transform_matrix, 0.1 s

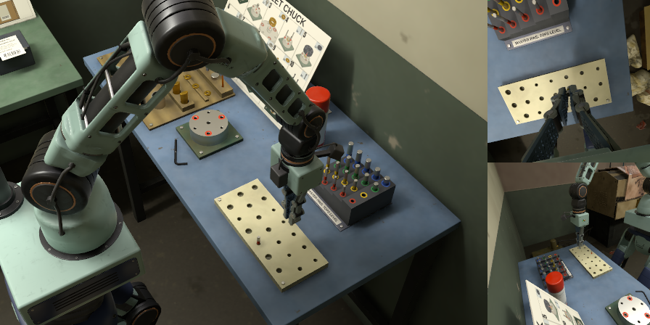R 432 -101 90, 1 1 -100, 0 -100 -1, 6. Base. Camera -52 -704 1080, 35 58 -74, 85 -52 -1
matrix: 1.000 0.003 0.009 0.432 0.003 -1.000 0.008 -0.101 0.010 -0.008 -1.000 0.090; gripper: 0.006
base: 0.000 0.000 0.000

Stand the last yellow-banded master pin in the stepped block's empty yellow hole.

matrix: 1.000 0.003 0.010 0.482 0.003 -1.000 0.009 -0.106 0.010 -0.009 -1.000 0.101; gripper: 0.000
